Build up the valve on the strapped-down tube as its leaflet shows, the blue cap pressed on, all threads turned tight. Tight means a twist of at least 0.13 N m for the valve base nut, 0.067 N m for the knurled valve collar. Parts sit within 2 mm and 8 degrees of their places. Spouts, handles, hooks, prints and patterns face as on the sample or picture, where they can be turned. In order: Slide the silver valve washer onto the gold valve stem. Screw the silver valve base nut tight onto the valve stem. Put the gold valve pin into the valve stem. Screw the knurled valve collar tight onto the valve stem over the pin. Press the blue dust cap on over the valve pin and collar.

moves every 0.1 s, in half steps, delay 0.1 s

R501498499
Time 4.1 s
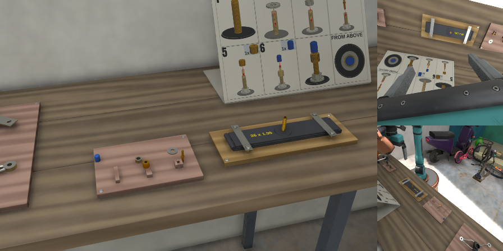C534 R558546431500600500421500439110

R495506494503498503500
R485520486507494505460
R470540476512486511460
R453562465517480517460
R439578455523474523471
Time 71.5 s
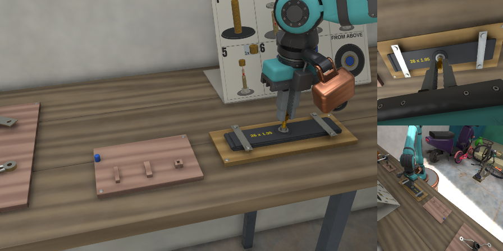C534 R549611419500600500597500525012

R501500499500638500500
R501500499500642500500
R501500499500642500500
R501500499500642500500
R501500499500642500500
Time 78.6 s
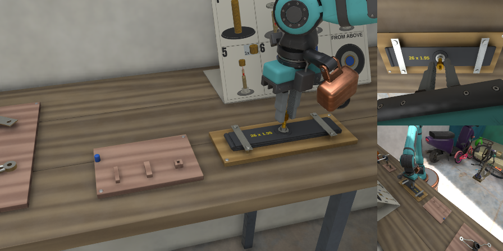C534 R549611419500600500589500546019

hold
R503498500500500500495
hold
hold
R501498499500500500496
hold
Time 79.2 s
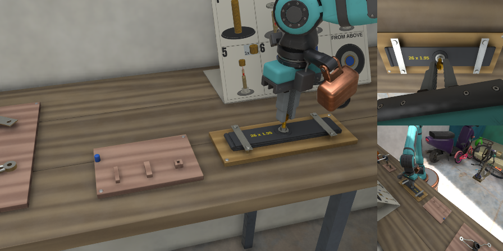C534 R549611419500600500589500546012

R501496499500500500496
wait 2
R501496499500512500500
R501496499500536500500
R501496499500568500500
R501498499500598500500
R501498499500620500500
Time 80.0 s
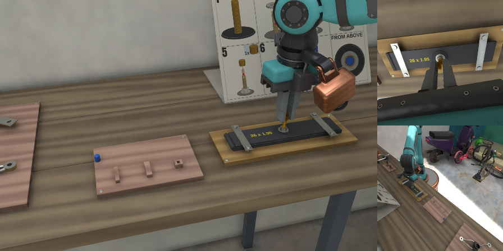C534 R549611419500600500595500531012

R501498499500632500500
R501498499500636500500
R501498499500638500500
R501498499500638500500
R501498499500638500500
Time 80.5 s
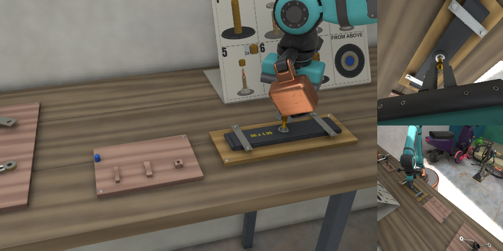C534 R549611419500600500584500445012

R501498499500640500500
R501498499500640500500
R501498499500640500500
R501498499500638500500
R501498499500638500500
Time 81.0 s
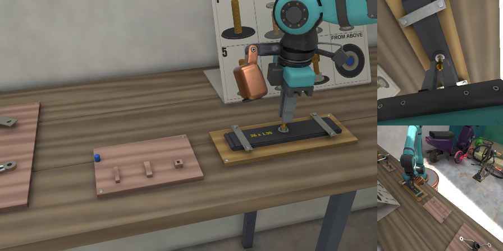C534 R549611419500600500501500400012

R501498499500638500500
R501498499500638500500
R501498499500640500500
R501498499500640500500
R501498499501640501500
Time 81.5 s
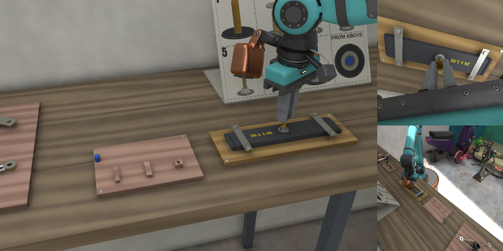C534 R549612419501600500418500442012

R501498499501638501500
R501498499501638501500
R501498499500638500500
R501498499500638500500
R501498499500638500500
